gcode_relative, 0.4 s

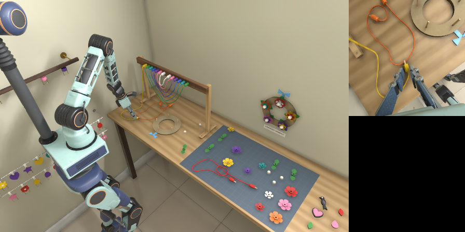R 454 210 41, 24 -9 -97, -37 -93 -1, 21. Base. Camera -210 -976 1123, 50 58 -65, 71 -70 -7

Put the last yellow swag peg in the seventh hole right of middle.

G91 G1 X-0.1 Y0.2 Z-17.3
